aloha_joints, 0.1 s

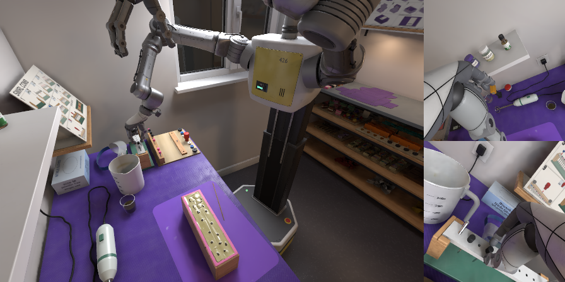R joints 92 71 -119 100 -136 39 -85, 634 -388 121, 5 -1 -100, 97 -25 5, 8, tips 16 33 135, 17 66 136, 7 49 69, -11 45 61. L joints 111 38 -62 88 78 -98 72, 675 -6 606, 0 0 -100, -100 0 0, 104, tips 9 10 133, 25 -112 135, 6 -113 135, -11 -113 131. Torso joints 881. Base. Camera 893 461 687, -54 -61 -58, -74 67 -1
[1.929, 0.666, -1.087, 1.539, 1.369, -1.707, 1.258, 1.00, 0.009, 0.010, 0.133, 0.025, -0.112, 0.135, 0.006, -0.113, 0.135, -0.011, -0.113, 0.131, 1.597, 1.246, -2.080, 1.754, -2.368, 0.674, -1.477, 0.08, 0.016, 0.033, 0.135, 0.017, 0.066, 0.136, 0.007, 0.049, 0.069, -0.011, 0.045, 0.061, 0.881, 0.000, 0.000, 0.000]

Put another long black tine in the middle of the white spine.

[1.930, 0.667, -1.086, 1.539, 1.369, -1.707, 1.258, 1.00, 0.009, 0.010, 0.133, 0.025, -0.112, 0.135, 0.006, -0.113, 0.135, -0.011, -0.113, 0.131, 1.619, 1.257, -2.093, 1.763, -2.353, 0.672, -1.488, 0.07, 0.016, 0.034, 0.135, 0.016, 0.068, 0.136, 0.007, 0.048, 0.075, -0.011, 0.043, 0.068, 0.881, 0.000, 0.000, 0.000]
